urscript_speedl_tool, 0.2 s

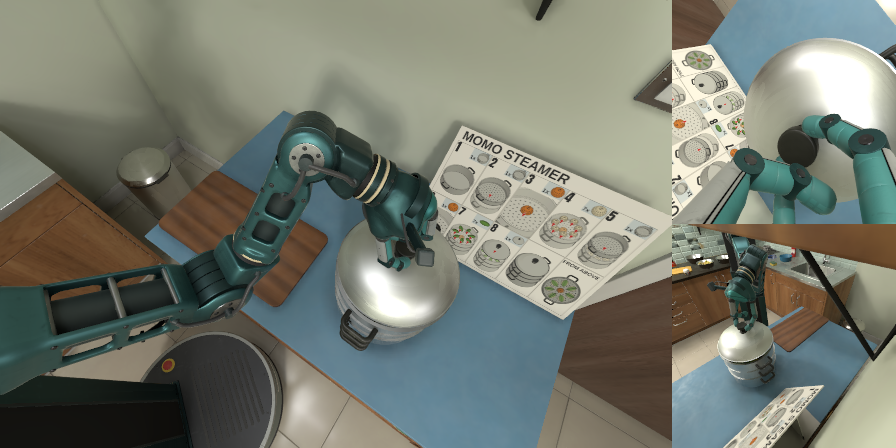R 130 439 207, 41 91 -10, -88 42 22, 40, tips 0 30 107, 24 14 154, -24 14 155. Base. Camera 739, 1 87 49, 100 -1 0

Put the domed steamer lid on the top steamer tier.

speedl(in_tool([0.002, 0.010, 0.018, 0.00, 0.00, 0.00]), a=5)
rq_move(211)
set_thumb([0.000, 0.000, 0.000])
set_index([0.000, 0.000, 0.000])
set_middle([0.000, 0.000, 0.000])
set_base([0.000, 0.000, 0.00])
